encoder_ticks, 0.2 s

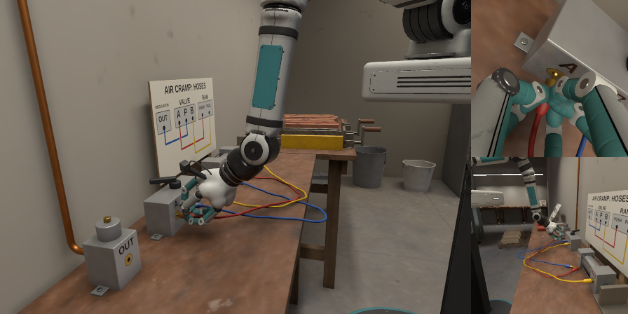R joints -54 64 105 44 -39 98, 497 422 54, 70 22 -68, 9 -97 -23, 5, tips 0 -10 139, 6 -2 137, 5 7 138, -3 13 142, -11 -10 142. Torso joints 812. Base. Camera -12 891 380, 58 -77 -27, -80 -60 -4
1431,2780,3243,2545,1604,3168,5,0,-10,139,6,-2,137,5,7,138,-3,13,142,-11,-10,142,812,0,0,2048

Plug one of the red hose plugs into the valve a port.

1438,2783,3228,2547,1611,3159,15,0,7,127,-18,6,115,-11,-14,116,13,-18,111,19,9,112,812,0,0,2048
